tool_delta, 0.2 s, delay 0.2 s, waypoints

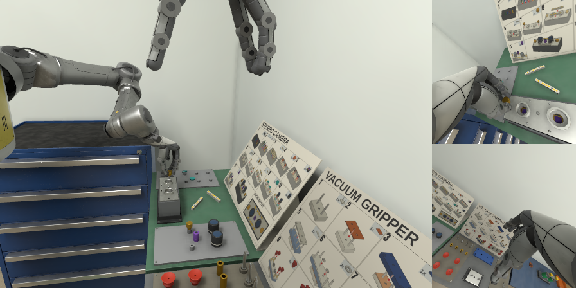R -11 11 339, 0 100 0, 98 0 19, 104, tips 9 -10 133, 25 112 135, 7 113 135, -11 113 131. L -152 412 886, 1 100 0, -63 0 -78, 7, tips 16 -38 134, 26 -62 136, 6 -59 134, -12 -47 60. Base. Camera 509, 1 32 95, 100 -4 0

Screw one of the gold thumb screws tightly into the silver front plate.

R501501500500500500500 L499500504500499500493t501480493i497512496m500507497r500500500 B501500500
